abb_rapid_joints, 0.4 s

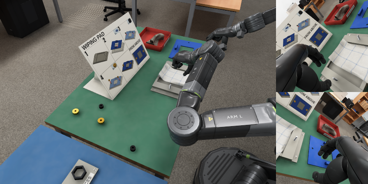R joints 110 49 -105 124 49 -65 78, 502 -139 152, 17 3 -98, 97 17 17, 40, tips 15 19 124, 24 74 126, 6 74 125, -10 40 66, -21 39 60. L joints 76 47 -64 124 43 -82 60, 501 141 152, 17 -3 -98, -97 17 -18, 40, tips 15 -19 124, 23 -74 125, 6 -75 125, -10 -40 66, -21 -39 59. Torso joints 224. Base. Camera 115 778 720, 52 -48 -71, -68 -73 0
T_ROB_R: MoveAbsJ [109.9,48.9,-104.6,123.9,48.9,-65.2,77.5], vmax, fine, tool0;
T_ROB_R: g_MoveTo 40.1;
T_ROB_R: Set_thumb [15.3,19.2,124.3];
T_ROB_R: Set_index [23.5,74.3,125.5];
T_ROB_R: Set_middle [6.5,74.2,125.4];
T_ROB_R: Set_ring [-9.8,40.5,66.3];
T_ROB_R: Set_little [-21.4,39.2,59.5];
T_ROB_L: MoveAbsJ [75.6,47.5,-64.4,124.2,43.0,-82.3,59.8], vmax, fine, tool0;
T_ROB_L: g_MoveTo 40.1;
T_ROB_L: Set_thumb [14.9,-19.3,124.3];
T_ROB_L: Set_index [23.3,-74.2,125.1];
T_ROB_L: Set_middle [6.1,-74.7,125.2];
T_ROB_L: Set_ring [-10.1,-40.3,66.2];
T_ROB_L: Set_little [-21.3,-38.8,59.3];
Set_torso [224.0];
Set_base [0.0,0.0,0.0];

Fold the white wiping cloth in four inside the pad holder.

T_ROB_R: MoveAbsJ [109.9,48.9,-104.6,123.9,48.8,-65.3,77.6], vmax, fine, tool0;
T_ROB_R: g_MoveTo 40.0;
T_ROB_R: Set_thumb [15.3,18.9,124.1];
T_ROB_R: Set_index [23.7,75.1,125.2];
T_ROB_R: Set_middle [6.5,74.3,125.3];
T_ROB_R: Set_ring [-9.9,40.6,66.0];
T_ROB_R: Set_little [-21.1,39.3,59.7];
T_ROB_L: MoveAbsJ [75.6,47.5,-64.4,124.3,43.0,-82.3,59.8], vmax, fine, tool0;
T_ROB_L: g_MoveTo 40.5;
T_ROB_L: Set_thumb [14.9,-19.4,124.3];
T_ROB_L: Set_index [23.4,-74.8,125.1];
T_ROB_L: Set_middle [6.1,-74.7,125.1];
T_ROB_L: Set_ring [-10.2,-40.3,66.4];
T_ROB_L: Set_little [-21.0,-38.8,59.3];
Set_base [6.5,-108.8,13.0];
